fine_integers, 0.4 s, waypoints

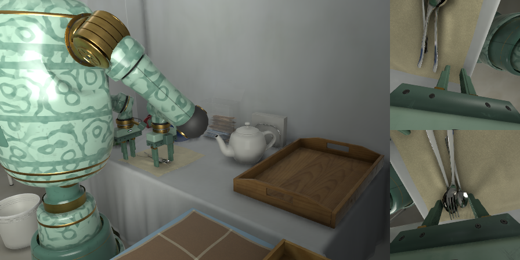R 367 -50 18, 0 0 -100, 100 -1 0, 61. L 309 90 25, 0 0 -100, -100 0 0, 24. Base. Camera -334 -904 495, 68 66 -31, 68 -73 -5
36743,-4977,1822,-22264,-22093,25,6091,30945,9012,2476,-22174,22203,-34,2399,0,0,0

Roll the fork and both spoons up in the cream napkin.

36906,-5004,4566,-22264,-22091,40,6393,30939,9010,2482,-22178,22188,-66,2399,23,-4,6
